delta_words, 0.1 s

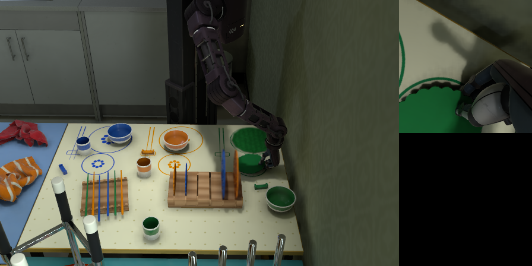R 256 1155 1309, -63 75 18, 73 66 -21, 0, tips 11 37 103, 19 48 105, 5 45 107, -9 36 47, -18 35 43. Base. Camera 1177, 0 61 79, 100 -1 0

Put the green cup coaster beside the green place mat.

R down 2 near 1 tipnear 1 tipright 3t500498500i500501500m500501500r500500500l500500500
